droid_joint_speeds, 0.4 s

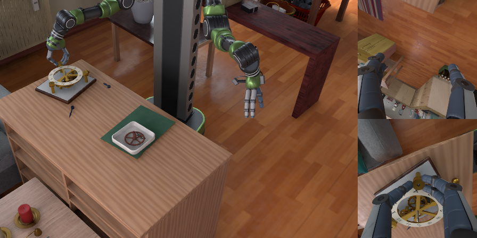R joints 18 -4 99 -9 -57 -166, 481 -365 881, 0 1 -100, -87 50 1, 16, tips 0 -17 144, 12 17 146, -12 16 146. L joints 41 35 74 -29 -110 -44, 532 685 1057, 33 34 -88, -94 6 -33, 126, tips 0 75 145, 12 -74 147, -12 -74 147. Torso joints 746. Base. Camera 1761 930 2073, -67 -32 -67, -46 89 4

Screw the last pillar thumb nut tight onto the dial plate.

[-0.18, 0.08, -0.08, -0.78, -0.39, 1.34, 0.99, 0.000, 0.000, 0.000, 0.000, 0.000, 0.000, 0.000, 0.000, 0.000, 0.00, 0.00, 0.00, 0.00, 0.00, 0.00, 0.00, 0.000, 0.000, 0.000, 0.000, 0.000, 0.000, 0.000, 0.000, 0.000, 0.000, 0.000, 0.000, 0.000]
